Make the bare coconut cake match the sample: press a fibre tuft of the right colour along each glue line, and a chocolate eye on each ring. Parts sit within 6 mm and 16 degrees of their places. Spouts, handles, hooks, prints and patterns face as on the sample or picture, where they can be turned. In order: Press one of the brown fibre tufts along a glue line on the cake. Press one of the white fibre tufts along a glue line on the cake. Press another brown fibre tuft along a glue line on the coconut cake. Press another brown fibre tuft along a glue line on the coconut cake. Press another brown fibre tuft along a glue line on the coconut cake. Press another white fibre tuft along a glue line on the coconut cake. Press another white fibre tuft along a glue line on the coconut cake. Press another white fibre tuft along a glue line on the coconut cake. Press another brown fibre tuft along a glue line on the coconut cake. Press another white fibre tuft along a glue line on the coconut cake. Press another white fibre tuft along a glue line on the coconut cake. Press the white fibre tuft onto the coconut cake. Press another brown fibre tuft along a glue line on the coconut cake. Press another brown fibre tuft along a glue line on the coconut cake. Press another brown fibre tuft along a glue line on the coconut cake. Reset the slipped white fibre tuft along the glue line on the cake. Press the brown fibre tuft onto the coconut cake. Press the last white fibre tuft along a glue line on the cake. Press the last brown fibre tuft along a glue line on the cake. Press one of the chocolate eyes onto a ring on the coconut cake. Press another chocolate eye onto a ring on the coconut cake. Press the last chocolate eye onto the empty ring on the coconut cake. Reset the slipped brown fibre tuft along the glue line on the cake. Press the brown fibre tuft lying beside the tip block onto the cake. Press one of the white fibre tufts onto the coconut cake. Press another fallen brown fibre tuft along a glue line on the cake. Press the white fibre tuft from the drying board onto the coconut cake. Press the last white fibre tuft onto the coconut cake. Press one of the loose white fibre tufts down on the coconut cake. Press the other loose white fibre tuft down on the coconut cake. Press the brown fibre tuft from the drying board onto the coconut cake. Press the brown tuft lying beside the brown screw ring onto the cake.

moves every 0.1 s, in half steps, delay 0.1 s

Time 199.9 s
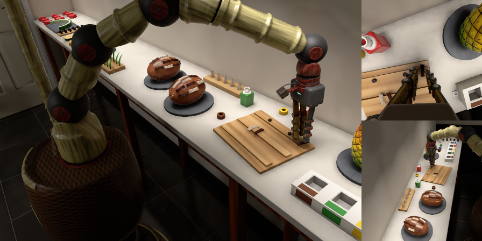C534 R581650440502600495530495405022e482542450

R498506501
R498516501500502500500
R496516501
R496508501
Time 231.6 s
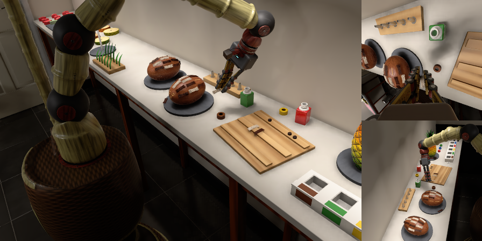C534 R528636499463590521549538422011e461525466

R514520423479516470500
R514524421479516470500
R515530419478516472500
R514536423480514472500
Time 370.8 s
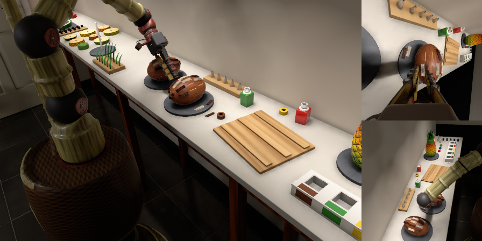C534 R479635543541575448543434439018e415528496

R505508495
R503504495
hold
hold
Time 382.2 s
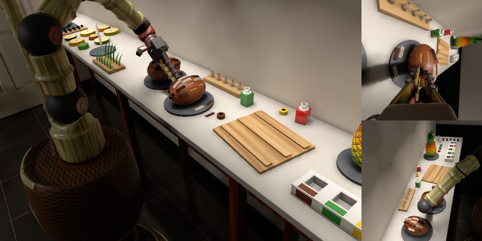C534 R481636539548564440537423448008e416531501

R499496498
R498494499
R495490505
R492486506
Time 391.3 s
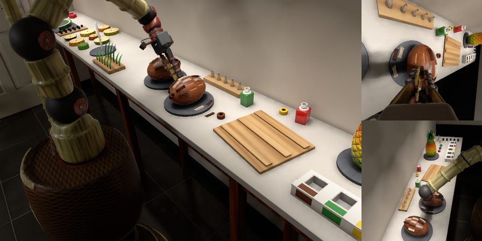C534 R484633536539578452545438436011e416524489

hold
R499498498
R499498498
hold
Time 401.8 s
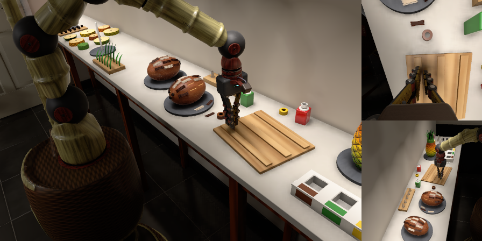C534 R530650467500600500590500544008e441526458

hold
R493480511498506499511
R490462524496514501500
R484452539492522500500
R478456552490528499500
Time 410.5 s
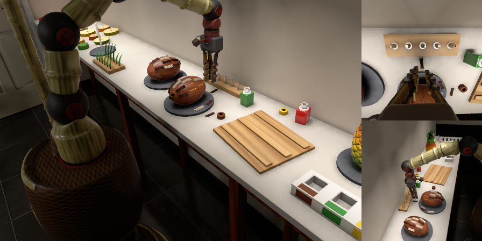C534 R519647546495600494560498420019e447533492

R504522499508500494500
R501510498
hold
R499498498
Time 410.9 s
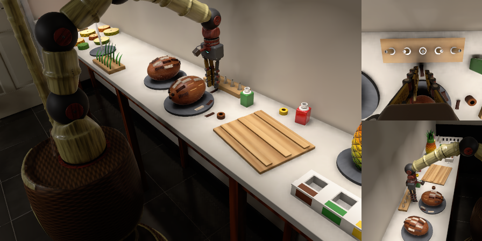C534 R521653547500600500560500420019e447534491

hold
hold
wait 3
R497508495502494501500
R495518495502490501500
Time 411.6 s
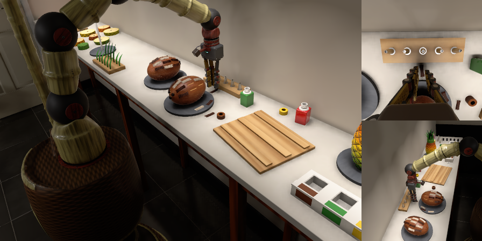C534 R521654547500600500562500421019e447534491

R495520495500492500500
R499512498
R499506498
hold
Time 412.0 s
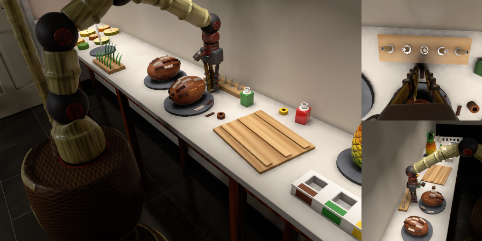C534 R521657547500600500564500423019e447535492

R499496498
hold
hold
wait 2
R499498498
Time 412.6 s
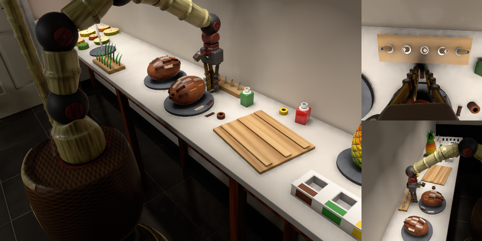C534 R521658547500600500564500423019e447535492

hold
R499500498
hold
hold
R501498498
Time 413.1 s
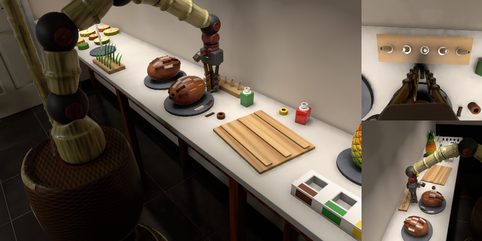C534 R520658547500600500564500423019e448536492

R499500498
R499500496
hold
R499498498
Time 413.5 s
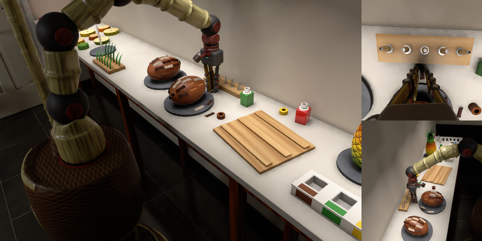C534 R521659547500600500564500423019e448536492

R499500498
hold
R499496498
hold
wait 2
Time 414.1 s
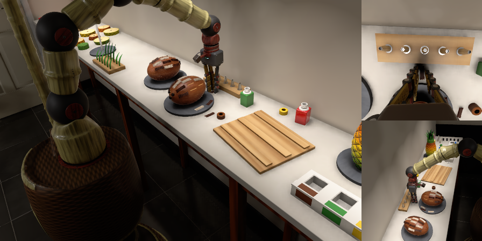C534 R520659547500600500564500423019e448536492

hold
hold
R501496498
R501496498500500500490
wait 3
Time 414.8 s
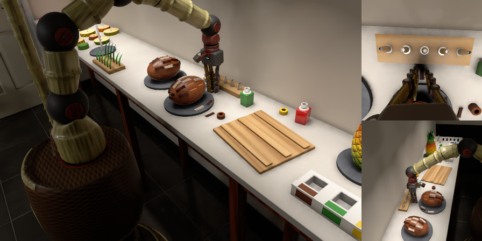C534 R521659547500600500564500423019e448536492

hold
hold
hold
hold
R499488498500500500497
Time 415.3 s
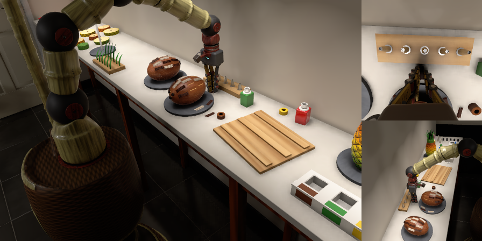C534 R521659547500600500564500423011e448536492

R499476496
R500456492500492500500
R501444482500484500500
R502438459500476500500
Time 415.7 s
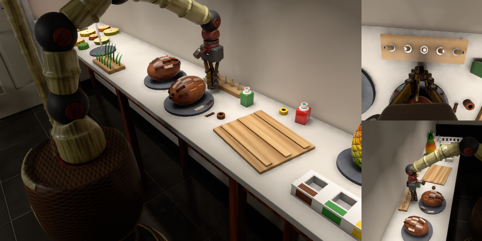C534 R521651545500600500569500427011e446532490

R505440439500470500500
R507454425500466500500
R509470420500464500500
R509482420500464500500
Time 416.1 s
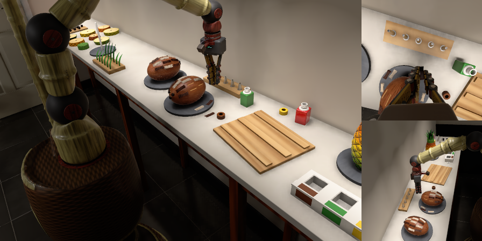C534 R522642531500600501585500447011e441526481

R510486422498464499500
R510490424498462499500
R508496423498462499500
R508498423498464499500
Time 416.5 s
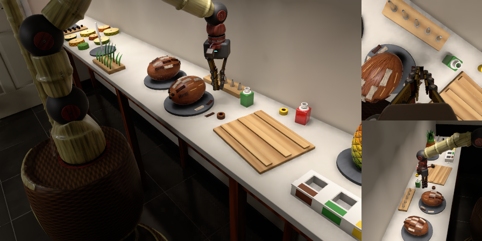C534 R524640514500600501596500473011e439524473

R507500425498464499500
R509500426498464499500
R507504425498464499500
R508506423500464500500
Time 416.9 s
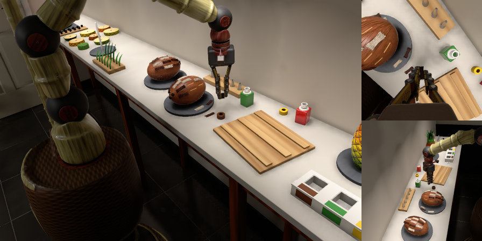C534 R526641498500600501600500500011e438523468

R508506422500464500500
R507510417498462499500
R508514415498464499500
R509518418498468499500
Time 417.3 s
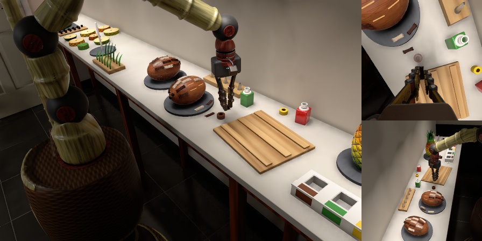C534 R528644481500600501596500527011e438523462

R510520424498470499500
R504522443498478499500
R501522465498486499500
R500514484
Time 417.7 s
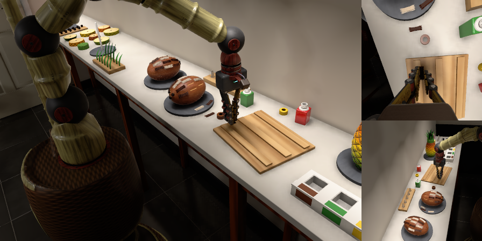C534 R529648468499600501591500542011e441524459

R499506496499498498500
hold
R496498501
R498496499500500500500
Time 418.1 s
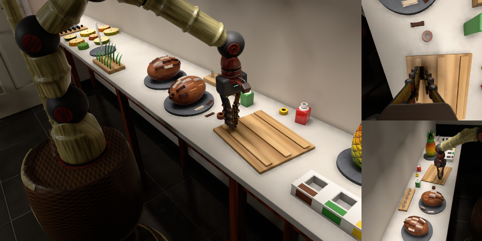C534 R530650467500600500590500544011e441524458

hold
R500498500
R496504499
R494510498
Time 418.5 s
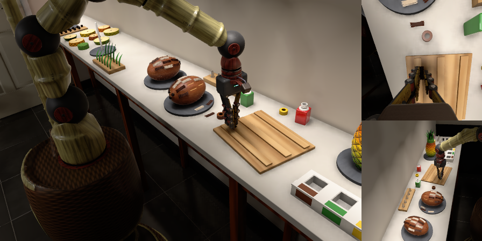C534 R530651467500600500590500544011e442525458

R494510498
R496506499
R498502499
hold
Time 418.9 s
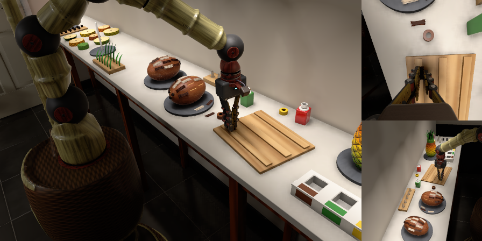C534 R529653467500600500590500544011e442525458

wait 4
R498498501
hold
hold
R498496501
hold
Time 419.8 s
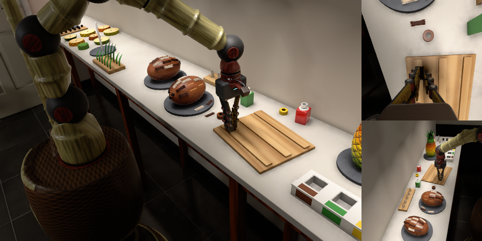C534 R529653467500600500590500544011e442525458

hold
R498498499
hold
R498500499
R498500499
R498500499
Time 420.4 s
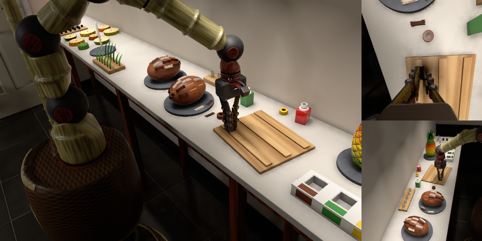C534 R529654467500600500590500544011e442525459

hold
R498500499
hold
R498500499
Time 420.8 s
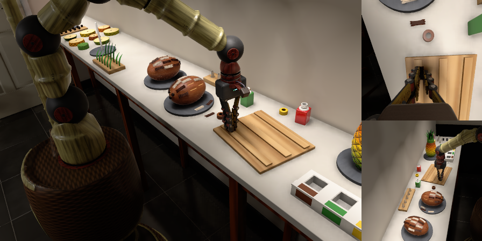C534 R529654467500600500590500544011e443526459

R498496499
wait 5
R498498499500500500504
R498496499
hold
hold
hold
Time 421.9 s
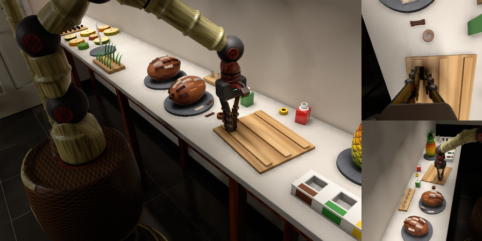C534 R529654467500600500590500544012e443525459

hold
R498496499500500500510
hold
R498496499
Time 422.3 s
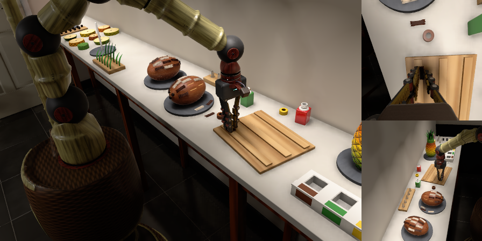C534 R529654467500600500590500544018e443525459

hold
R498496499500500500509
hold
hold
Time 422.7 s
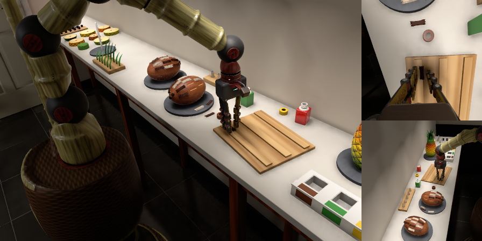C534 R529654467500600500590500544031e443525459

hold
R501496502
R509496504
R513498507
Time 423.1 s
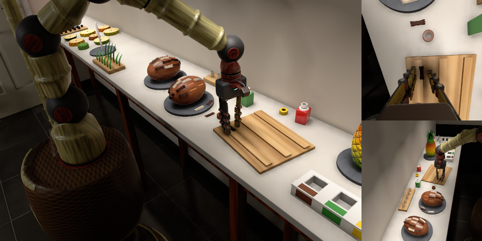C534 R530654468500600500590500544034e443526459

R511498507
R507496504
R503496503
R503496503
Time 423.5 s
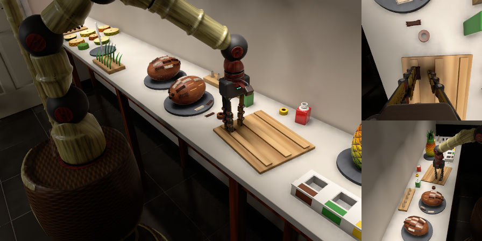C534 R532654469499600500590500544034e445526459

R505496503
R505498503
R503498503
R506496502
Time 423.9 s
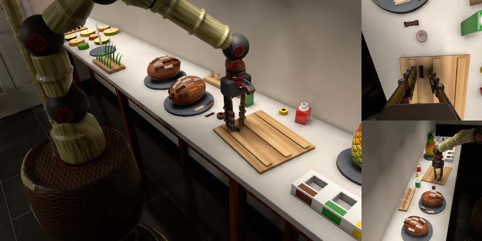C534 R533654470500600500590500544034e446527460

R506496502
R505498503
R507498506
R505496503
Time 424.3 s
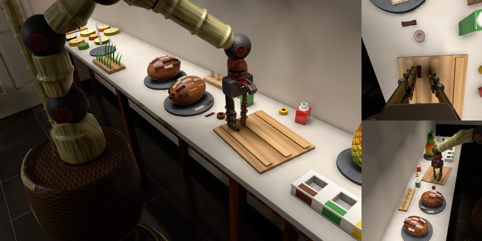C534 R535654470500600500590500544034e448528460

hold
R496492499
R491484496
R487480495501500498492
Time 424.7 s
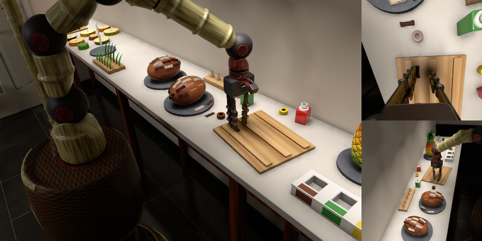C534 R536653471500600500590500544034e447527460

R484484492
R484490492
R489496495
hold
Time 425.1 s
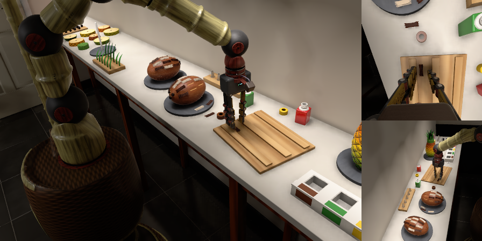C534 R533651469501600501590499544034e444525459

hold
hold
hold
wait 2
R503502503500500500482
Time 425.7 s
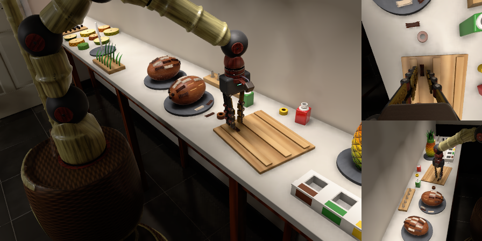C534 R533651469500600500590500544026e444525459

R509508504
R507510504
R502508501
R498502499
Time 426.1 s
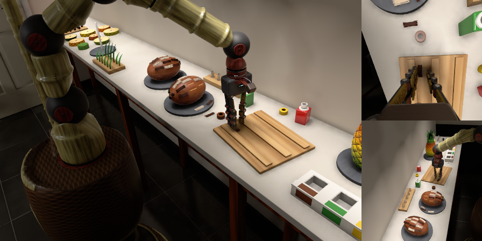C534 R534653470500600500590500544026e446527460

R496500499
hold
hold
hold
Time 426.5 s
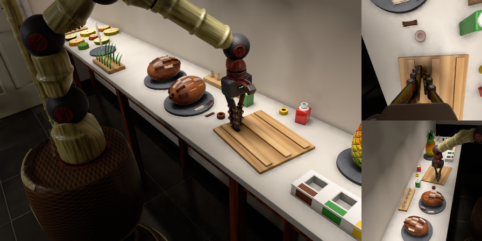C534 R534654470500600500590500544006e446527460

R498498499
hold
R498500499
hold
R498500499
hold
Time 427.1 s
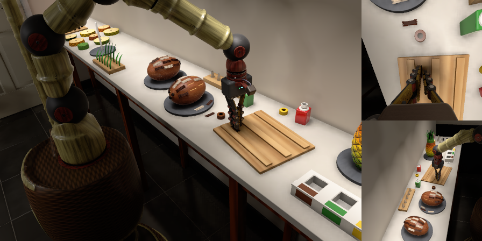C534 R534654470500600500590500544006e447527460

R498500499
hold
R498500499
hold
